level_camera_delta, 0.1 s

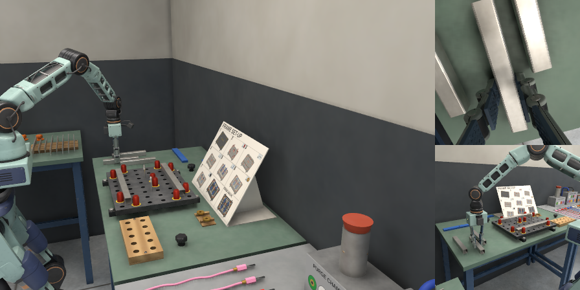R -508 626 1844, 0 100 0, 29 0 -96, 24. Base. Camera 1454, 0 29 96, 100 1 0

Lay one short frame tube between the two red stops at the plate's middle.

R500490500500500500476
